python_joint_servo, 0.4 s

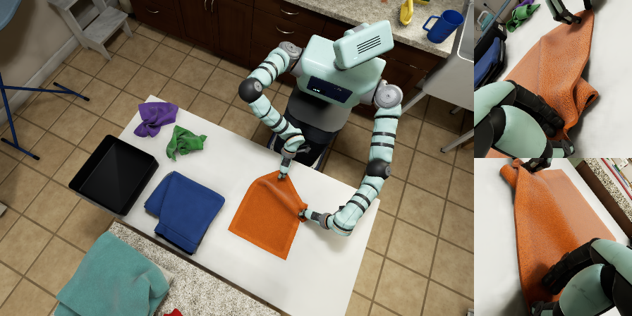R joints 119 38 -114 114 70 -70 134, 505 -26 814, 1 0 -100, 100 9 1, 19, tips 13 23 104, 17 55 105, 3 54 105. L joints 75 34 -32 48 120 -100 -40, 649 149 818, 1 -4 -100, -3 100 -4, 14, tips 13 -26 105, 17 -54 105, 3 -53 105. Torso joints 159. Base. Camera 972 -49 2014, -34 -16 -93, -45 89 1
right.servo_j([2.076, 0.661, -1.990, 1.995, 1.219, -1.218, 2.347])
right.gripper.move(0.019)
right.move_thumb(0.013, 0.023, 0.104)
right.move_index(0.017, 0.055, 0.105)
right.move_middle(0.003, 0.054, 0.105)
left.servo_j([1.303, 0.588, -0.556, 0.845, 2.098, -1.738, -0.699])
left.gripper.move(0.014)
left.move_thumb(0.013, -0.026, 0.105)
left.move_index(0.017, -0.054, 0.105)
left.move_middle(0.003, -0.053, 0.105)
torso.move(0.159)
base.move(0.000, 0.000, 0.000)

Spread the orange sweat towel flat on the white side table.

right.servo_j([2.072, 0.659, -1.990, 1.979, 1.222, -1.208, 2.330])
right.gripper.move(0.008)
right.move_thumb(0.013, 0.028, 0.104)
right.move_index(0.017, 0.048, 0.105)
right.move_middle(0.003, 0.048, 0.106)
left.servo_j([1.306, 0.578, -0.562, 0.832, 2.085, -1.734, -0.702])
left.gripper.move(0.003)
left.move_thumb(0.013, -0.034, 0.105)
left.move_index(0.017, -0.051, 0.106)
left.move_middle(0.003, -0.045, 0.106)
